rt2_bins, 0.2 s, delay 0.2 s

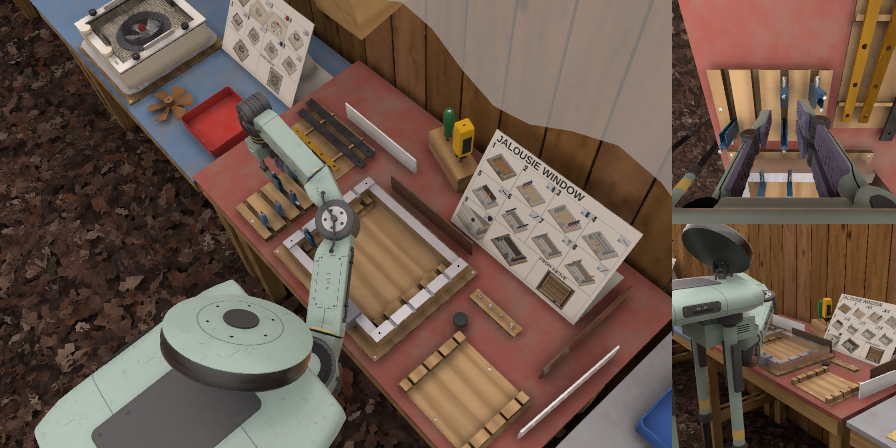R 523 557 121, -1 -1 -100, 100 0 -1, 30. Base. Camera 117 -482 1520, 25 47 -85, 77 -63 -12

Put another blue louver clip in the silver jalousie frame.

0 128 128 128 128 128 128 191 128 128 128
